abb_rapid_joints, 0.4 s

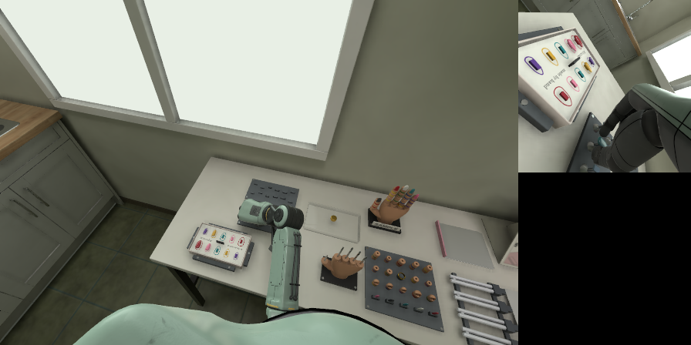R joints -34 3 105 37 -77 -82, 425 378 42, 33 22 -92, -35 93 10, 8, tips 19 37 148, 21 75 150, 8 53 89, -13 48 79. Torso joints 669. Base. Head 41 49. Camera 89 52 847, 50 44 -75, 66 -75 0
MoveAbsJ [-33.5,3.0,104.9,36.9,-77.2,-82.2], vmax, fine, tool0;
g_MoveTo 8.0;
Set_thumb [19.2,36.9,148.5];
Set_index [20.7,75.5,150.1];
Set_middle [8.1,52.6,89.3];
Set_ring [-13.2,48.4,79.5];
Set_torso [669.3];
Set_base [0.0,0.0,0.0];
Set_head [41.2,48.6];

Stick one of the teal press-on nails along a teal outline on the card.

g_MoveTo 0.4;
Set_thumb [19.2,41.9,148.5];
Set_index [20.7,70.5,150.1];
Set_middle [8.1,52.2,88.9];
Set_ring [-13.2,48.5,79.5];
Set_head [41.1,48.6];
